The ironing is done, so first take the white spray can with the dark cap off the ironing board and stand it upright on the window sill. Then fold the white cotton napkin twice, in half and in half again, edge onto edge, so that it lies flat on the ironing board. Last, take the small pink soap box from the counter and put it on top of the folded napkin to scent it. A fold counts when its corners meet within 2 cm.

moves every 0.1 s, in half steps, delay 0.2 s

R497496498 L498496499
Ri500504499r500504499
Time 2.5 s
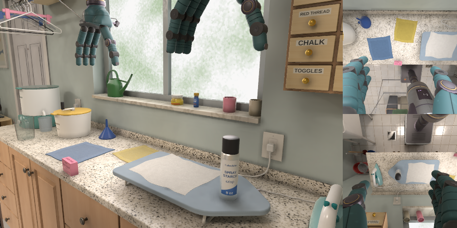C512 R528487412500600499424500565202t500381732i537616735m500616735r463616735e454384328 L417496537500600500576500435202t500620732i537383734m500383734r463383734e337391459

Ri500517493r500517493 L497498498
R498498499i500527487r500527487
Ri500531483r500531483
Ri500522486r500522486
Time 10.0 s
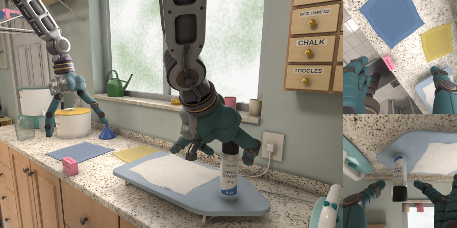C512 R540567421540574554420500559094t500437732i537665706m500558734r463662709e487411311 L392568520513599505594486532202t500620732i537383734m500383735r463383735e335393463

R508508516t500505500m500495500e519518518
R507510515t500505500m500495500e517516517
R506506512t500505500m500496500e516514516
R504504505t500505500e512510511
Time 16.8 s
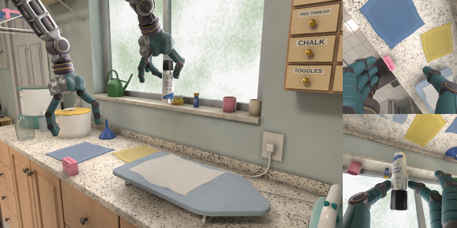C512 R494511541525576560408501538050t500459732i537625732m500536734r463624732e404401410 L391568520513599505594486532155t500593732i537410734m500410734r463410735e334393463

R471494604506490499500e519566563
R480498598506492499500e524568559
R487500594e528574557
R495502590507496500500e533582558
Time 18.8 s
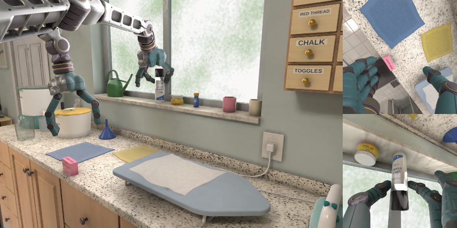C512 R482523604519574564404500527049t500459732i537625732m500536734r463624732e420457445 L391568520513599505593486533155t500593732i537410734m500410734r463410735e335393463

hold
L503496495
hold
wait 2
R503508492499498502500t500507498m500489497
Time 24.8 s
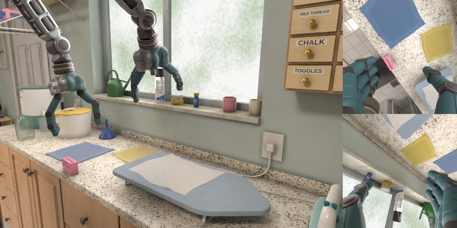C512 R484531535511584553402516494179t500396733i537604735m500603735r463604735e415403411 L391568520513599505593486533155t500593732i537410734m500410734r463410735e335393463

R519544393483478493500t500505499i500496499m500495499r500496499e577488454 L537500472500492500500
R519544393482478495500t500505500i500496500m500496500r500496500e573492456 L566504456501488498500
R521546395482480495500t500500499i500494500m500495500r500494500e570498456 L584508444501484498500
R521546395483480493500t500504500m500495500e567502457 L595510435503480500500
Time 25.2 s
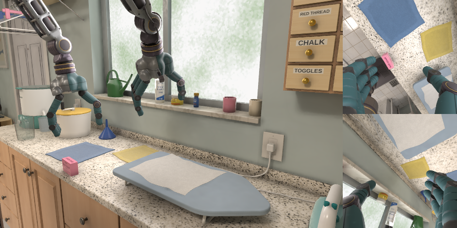C512 R488541514510589545405522477166t500403732i537598734m500597735r463598734e431396398 L395568518513599505592486535155t500593732i537409734m500410734r463409735e337393463

R519546396485480494500t500506500i500494500m500494500r500494500e563504459 L599508433503480500500
R516542401485482494500t500508500i500495500m500495500r500495500e557504464 L595506435502482497500
R516538408485484494500i500494500m500495500r500494500e551506470 L586506441501484498500
R514536414485484494500t500499500i500495500m500495500r500495500e547508472 L581508445501484498500
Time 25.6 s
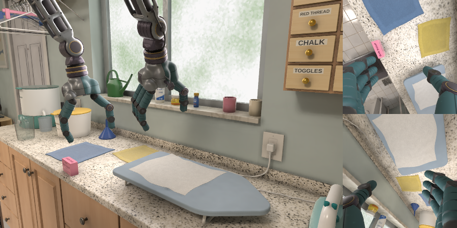C512 R492552492509592537411524461156t500407732i537592734m500591734r463592734e444395387 L413571506513599507587485548155t500593732i537409734m500410734r463409735e353393457

R516540408485482494500t500499500i500496500r500496500e547512472 L589510440501484498500
R517544399485480494500t500501500e544512472 L597510436502482497500
R517546397485480494500t500499500e538510478 L601510434502480497500
R517548397483480493500t500504500i500497500m500497500r500497500e533512484 L599510433502482497500
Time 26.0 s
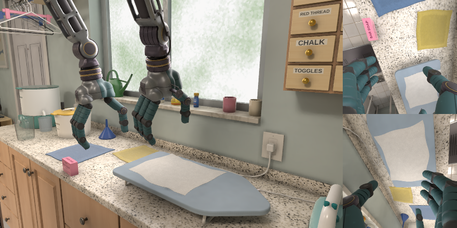C512 R496560474510595529419525447147t500410732i537586734m500585734r463586734e453395379 L431573495513599509580484558155t500593732i537409734m500410734r463409735e373393446

R514550400484480491500t500503500i500499500m500499500r500499500e527514492 L595514435502482497500
R514558407486482492500t500502500e528520502 L592524440502484497500e606550391
R510568426487486494500t500501500e526528526 L581540447501486498500e604562405
R508578447489492495500e523540551 L564560457501492498500e592572428
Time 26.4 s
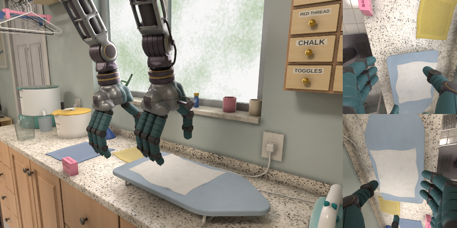C512 R500571452511597521430523433143t500412732i537584734m500583734r463583734e460396374 L452576482513598512570483570155t500593732i537409734m500410734r463409735e395399425

R504582473492496497500e518548569 L544574472501496498500e577572461
R500578490e514552571 L525576486502498497500e559566486
R498562499e511546561 L514562490e543552501
R498542499 L505542493e528536505
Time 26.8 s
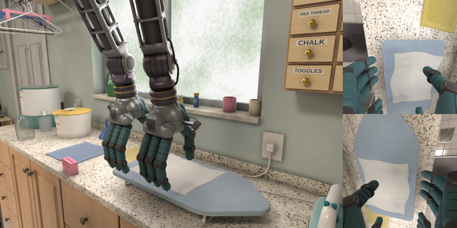C512 R502587440513598516436521426142t500413732i537584734m500584734r463584734e465403381 L467587473511598514564482575155t500593732i537409734m500410734r463409735e415413407

R499516502 L501518496e514518512
Le505508513
hold
hold
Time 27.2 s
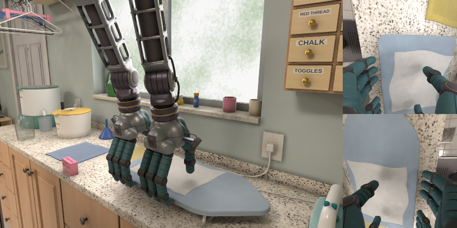C512 R503598440513598516436520426142t500413732i537584734m500584734r463584734e466409390 L470598471512598515563481575155t500593732i537409734m500410734r463409735e422421406

hold
hold
R496498502 L494498501
R495500504 L493498503
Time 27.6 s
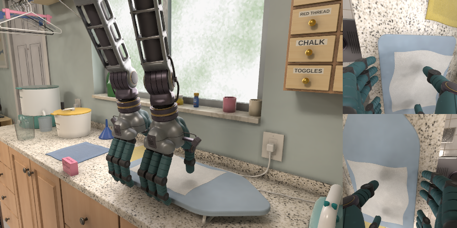C512 R503597440513598515436520426142t500413732i537584734m500584734r463584734e466409390 L470597471512598515563481575155t500593732i537409734m500410734r463409735e422420407

L493498503
hold
hold
Lt500499500i500501500r500501500
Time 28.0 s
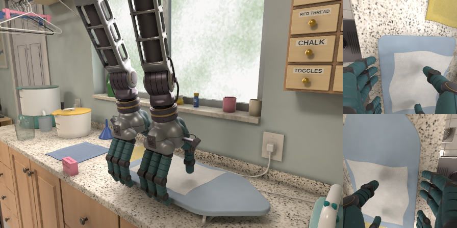C512 R503598441513598515436520426142t500413732i537584734m500584734r463584734e466410391 L469598472513598515563481575155t500593732i537409734m500410734r463409735e422420407

R497504498 L496504499e508512503
R497514498 L494514501e512518504
R498520499 L494520501500502500500e517522504
R498520499501498498500 L494518501e514520505
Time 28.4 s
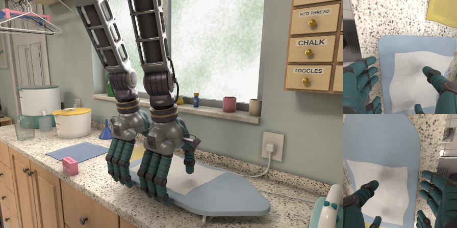C512 R503598441513598515436520426142t500413732i537584734m500584734r463584734e466410391 L469598472513598514563481575154t500592732i537410734m500410734r463410735e422420407

R497520498 L494516501e510518510
R495518497 L493516500e508516513
L496508499e506510512
Le510514507
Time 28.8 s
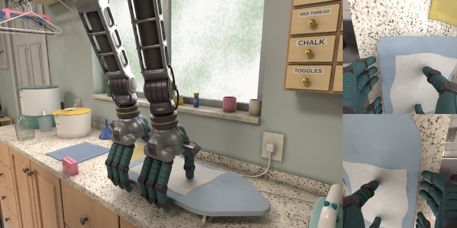C512 R503604440514598516437521425142t500413732i537584734m500584734r463584734e466413395 L469603472513598515564480574154t500592732i537410734m500410734r463410735e424424408

R497504500
L496504499
hold
R493500500 L490502500
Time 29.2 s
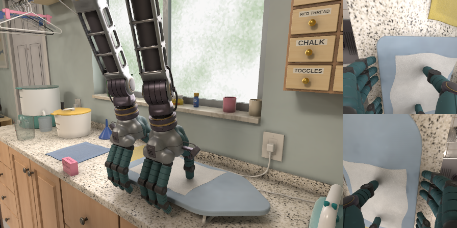C512 R503604440515597518437523426143t500413732i537584734m500584734r463584734e465414396 L469603472514598516564479574154t500593732i537410734m500410734r463410735e423423410

R487496501 L484498501
R479496502 L476498503
R472498502 L470498501
R470498501 L467500501
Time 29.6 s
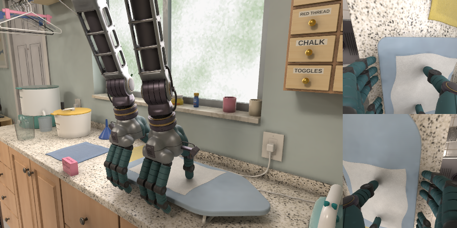C512 R502604440515597517437523426143t500412732i537584734m500584734r463584734e464413397 L467603472514598516564479574156t500594732i537410734m500410734r463410735e423422410

R470498501t500502500 L467500501t500497501
R470498501 L469500502
R472500502t500503501 L470500501
R472500502 L468500500
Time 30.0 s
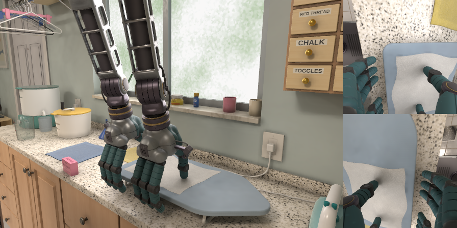C512 R497604441514598517437522426143t500412732i537584734m500584734r463584734e461413399 L462603472514598515564479574156t500594732i537410734m500410734r463410735e420420415

R470498501t500503501 L467500501t500496500
R470500501 L467500501
R470500501t500504500 L467500501
R470500501 L469500502t500496501
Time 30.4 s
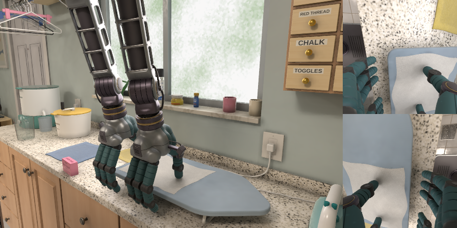C512 R492604441514597517437522426143t500412732i537584734m500584734r463584734e456412402 L457603473513598515564480574155t500593732i537410734m500410734r463410735e417417419

R470500501 L469500502
R470500501 L470500501t500497501
R470500501 L467500501
R472500502 L467502501
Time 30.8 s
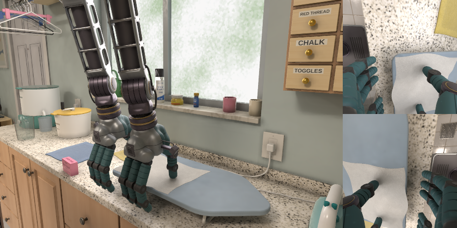C512 R487604442515597517437523426142t500413732i537584734m500584734r463584734e452411405 L451603473513598515564480574154t500592732i537410734m500410734r463410735e413415425

R472500502 L468502500
R470500501 L467500501
R470500501 L468500500t500498500
R470500501 L467502501
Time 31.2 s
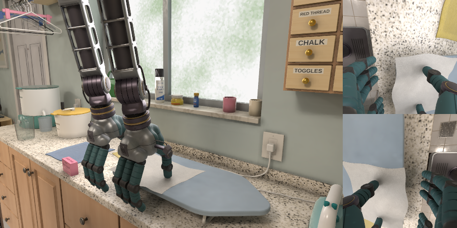C512 R482604442515597517437523426142t500414732i537584734m500584734r463584734e447411408 L446603473513598515564479574154t500592732i537410734m500410734r463410735e409413431

R473500500 L470502501
R476500500 L473500500
R481500499 L478502499
R488500499t500502500 L487502498
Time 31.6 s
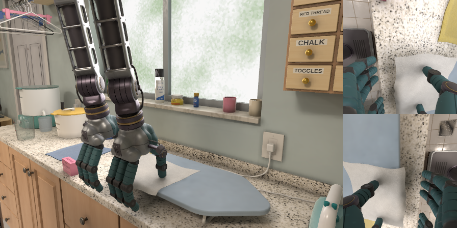C512 R477604443515597517437523426142t500414732i537584734m500584734r463584734e442410410 L441603474513598515564480574154t500592732i537410734m500410734r463410735e404411437

hold
hold
R492494497505500496500t500503501 L491496496505498496500
R492486494513500489500e452502523 L487488494513498489500e440498585
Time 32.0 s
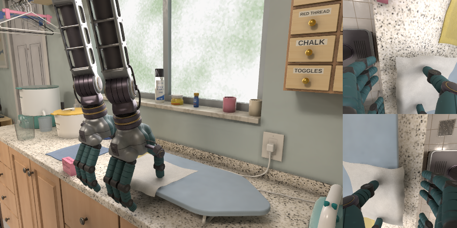C512 R475604443515597517437522426142t500413732i537584734m500584734r463584734e440410411 L439603473513598515564480574154t500593732i537410734m500410734r463410735e402411440

R491480496516500484500i500498500m500498500r500498500e435504530 L488478496518500485500t500498500i500503500m500502500r500501500e426500597
R500486503512500486500t500499500m500499500e451514531 L498480503513500485500t500499500i500502500m500501500e447508575
R514502515507500493500t500502500i500497501m500498501r500497501e477524533 L509492509508500489500t500497500i500503500m500503500r500502500e476516551
R524512522503500495500i500496500m500496500r500496500e494528530 L517506514t500498500i500505500m500504500r500504500e497520532
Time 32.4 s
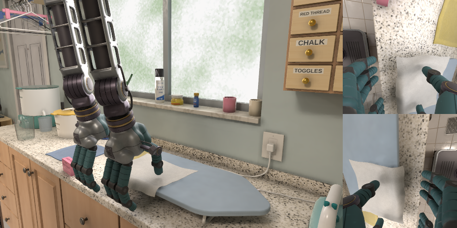C512 R474601442522594526439533428139t500416732i537583734m500583734r463583734e432410414 L438600473520595525562468572151t500590732i537411734m500411734r463410735e393410452

R524512525505500493500t500503499i500495500m500495500r500495500 L517512517t500497500i500506500m500506500r500505500e506518516
R519506521507500493500i500495500r500495500 L516508516500500500500i500506500m500506500r500505500
R517502522509500491500t500504500i500495500m500495500r500495500 L511504515502500497500t500496500i500506500m500506500r500505500
R515498518506500495500t500508500i500495500m500495500r500495500 L511502513503500495500t500491500i500506500m500506500r500505500
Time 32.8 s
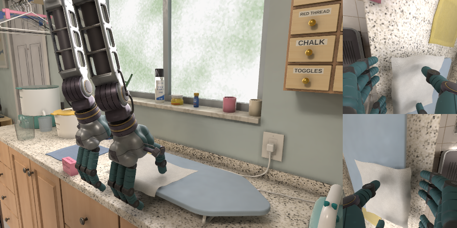C512 R479604447525592529440539430132t500418732i537578734m500579735r463578734e428415420 L441602476523593527561465571144t500588732i537417734m500416734r463415735e391413459

R511496515t500509500i500495500m500494500r500495500 L510502514506500495500t500490500i500506500m500506500r500505500
R509490509t500508500i500495500m500495500r500495500 L512500514507500493500t500492500i500505500m500506500r500505500
R503482502t500507500i500495500m500495500r500495500 L512500514507500493500t500493500i500505500m500506500r500505500
R498474499499500502500t500506500i500495500m500495500r500495500 L511498513t500494500i500505500m500506500r500505500
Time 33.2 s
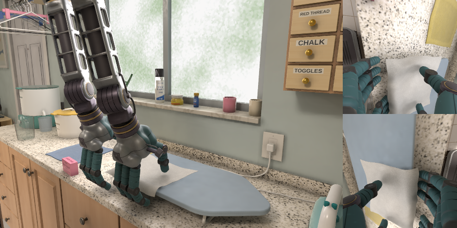C512 R482604451528591532441543431119t500426732i537572734m500573735r463572734e427418422 L444603480526592530560461570129t500580732i537424734m500423734r463421734e391416461

R495472497496500502500i500495500m500495500r500495500 L511494513502500497500t500499500i500505500m500506500r500505500
R496472495495500504500t500504500i500495500m500495500r500495500 L509488509t500495500i500505500m500505500r500505500
R498472496495500504500t500505500i500495500m500494500r500495500 L502484504499500502500t500497500i500506500m500505500r500506500
R500472497i500495500m500495500r500495500 L498476499498502503500t500496500i500506500m500505500r500505500
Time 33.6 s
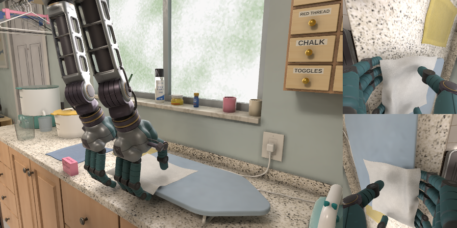C512 R482599451527591531441541430107t500432732i537567734m500567735r463566734e428413419 L447603483528590533559457569117t500575732i537430734m500430734r463427734e391418464

R500474500498500503500t500505500i500495500m500494500r500495500 L496472495496502502500t500495500i500505500m500505500r500506500
R500480500498500503500t500505500i500495500m500495500r500495500 L495470494496500502500i500505500m500505500r500505500
R502486501498500503500t500506500i500494500m500494500r500494500 L495472497497498505500t500494500i500505500m500505500r500506500
R502494501i500495500m500495500r500495500 L500474497497500505500i500505500m500505500r500505500
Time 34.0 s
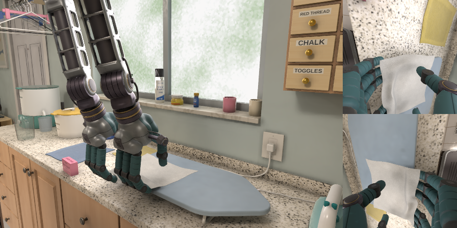C512 R482594451525593528440538430095t500437732i537561735m500561735r463561735e429408412 L446599483527591530560459569106t500570732i537436734m500436734r463433734e389414461

R502496501t500506500i500494500m500494500r500494500 L503474500498500503500t500494500i500505500m500505500r500506500
R497500498t500505500i500495500m500495500r500495500 L502480501498500503500t500490500i500505500m500505500r500505500
R495498497500500500500t500506500i500494500m500495500r500495500 L502488501498500503500t500494500i500505500m500505500r500506500
R493500493t500505500i500495500m500495500r500495500 L502494501t500495500i500505500m500505500r500505500
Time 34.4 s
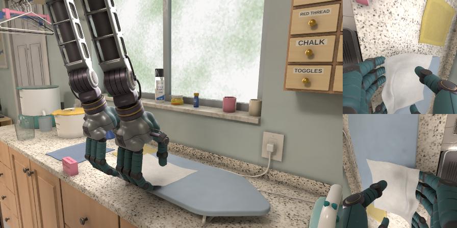C512 R483594452523593527439536429083t500443732i537554735m500554735r463554735e432406410 L446594483525593528561463570094t500564732i537442734m500442734r463440734e388408455

R494500491t500506500i500495500m500493500r500494500 L500496500t500495500i500505500m500505500r500506500
R494500491t500505500i500501500r500495500 L498498496t500495500i500504500m500505500r500505500
R493500493t500506500i500502500m500495500r500494500 L496498495t500494500i500504500m500505500r500506500
R493500495t500505500m500495500r500495500 L493500493t500495500i500504500m500505500r500505500
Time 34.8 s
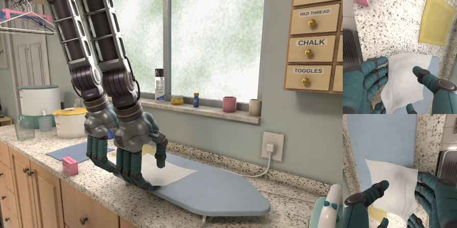C512 R482594450523593527439536429070t500449732i537548735m500547735r463548735e431406410 L447593483523593527561464571081t500557732i537448734m500447734r463446735e390407451

R493500495t500507500m500495500r500494500 L493500493t500494500i500504500m500505500r500506500
R495498494m500495500r500495500 L495500494t500495500i500504500m500505500r500505500
R495498494t500507500m500495500r500501500 L493500495t500493500i500506500m500505500r500506500
R495500494m500495500r500502500 L493500493m500505500r500505500
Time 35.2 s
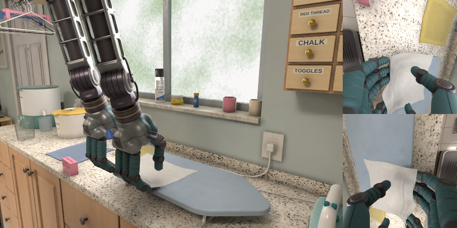C512 R481595449523593527439536429057t500456732i537550735m500541735r463541735e431407411 L446594482524593527561464570069t500551732i537452734m500453734r463453735e389407451

R493500493t500505500m500499500 L493500493t500493500i500505500m500505500r500505500
R493500493t500505500m500501500 L495500494t500494500i500504500m500505500r500505500
R493500493t500505500 L495500494t500494500i500506500m500505500r500505500
R496500492t500505500 L493500493t500494500m500504500r500505500
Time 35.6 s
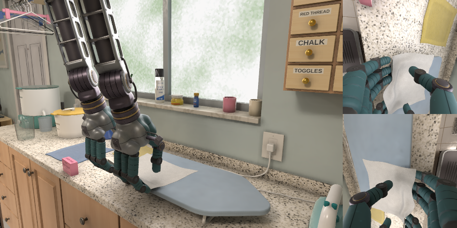C512 R480595448523593527439536429047t500462732i537550735m500538735r463543735e430407411 L445594481523593527561464571056t500544732i537459734m500460734r463459735e389407452

R496500492t500505500 L493500493t500494500i500505500m500506500r500505500
R493500493t500505500 L493500493t500494500i500504500r500505500
R493500493t500506500 L493500493t500495500i500505500m500505500r500506500
R495500494t500505500 L493500493t500495500i500509500m500504500r500505500
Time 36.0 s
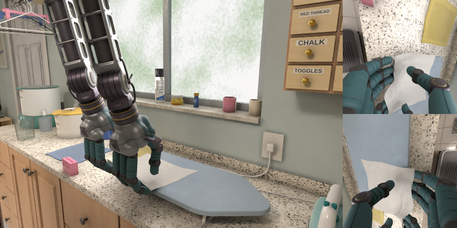C512 R479596447523593527439536429043t500468732i537550735m500539735r463543735e429407412 L444595480524593527561464570043t500537732i537465734m500466734r463465735e389407453

R495500494t500505500 L495500494t500495500i500505500m500506500r500506500e507504500
R495498494t500505500 L495500494t500495500i500504500r500505500
Rt500501500i500499500m500499500r500499500 L495500494t500495500i500504500m500504500r500505500
Rt500503499i500497500m500496500r500497500 Lt500495500m500504500r500505500
